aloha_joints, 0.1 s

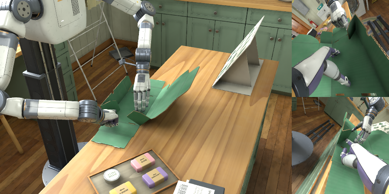R joints 8 44 -37 100 79 -60 -71, 369 -165 797, 1 9 -100, -1 100 9, 0, tips 25 84 87, 31 145 95, 6 40 64, -10 37 59, -21 38 54. L joints 44 42 -87 104 51 -34 -4, 409 57 814, 2 -3 -100, -34 94 -4, 96, tips 15 13 123, 21 -106 124, 4 -107 125, -13 -107 122, -28 -103 103. Torso joints 802. Base. Camera 996 -985 1624, -39 74 -55, 89 45 -3
[0.769, 0.736, -1.513, 1.820, 0.891, -0.589, -0.069, 1.00, 0.015, 0.013, 0.123, 0.021, -0.106, 0.124, 0.004, -0.107, 0.125, -0.013, -0.107, 0.122, -0.028, -0.103, 0.103, 0.133, 0.762, -0.646, 1.749, 1.386, -1.051, -1.238, 0.00, 0.025, 0.084, 0.087, 0.031, 0.145, 0.095, 0.006, 0.040, 0.064, -0.010, 0.037, 0.059, -0.021, 0.038, 0.054, 0.802, 0.000, 0.000, 0.000]

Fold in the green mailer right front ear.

[0.770, 0.719, -1.536, 1.782, 0.920, -0.584, -0.101, 0.93, 0.013, -0.001, 0.127, 0.021, -0.106, 0.124, 0.007, -0.101, 0.127, -0.013, -0.107, 0.122, -0.028, -0.104, 0.102, 0.127, 0.754, -0.654, 1.760, 1.367, -1.043, -1.219, 0.00, 0.026, 0.084, 0.087, 0.026, 0.150, 0.088, 0.006, 0.040, 0.064, -0.010, 0.037, 0.059, -0.021, 0.038, 0.054, 0.801, 0.000, 0.000, 0.000]
